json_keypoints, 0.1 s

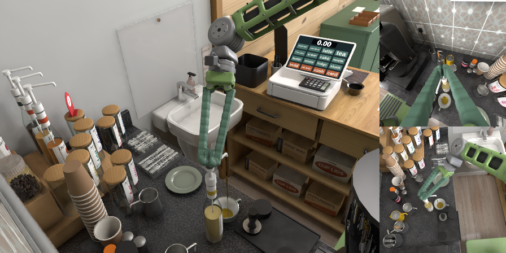R 542 547 332, -33 64 -69, 89 46 1, 0. Camera 173 934 844, 59 -53 -61, -72 -69 -9
{"arm": {"points": [581.2, 469.8, 415.7, 532.9, 542.0, 332.4, 550.6, 551.3, 332.6]}}

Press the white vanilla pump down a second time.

{"arm": {"points": [581.3, 471.2, 392.9, 532.9, 542.2, 308.6, 550.6, 551.5, 308.6]}}
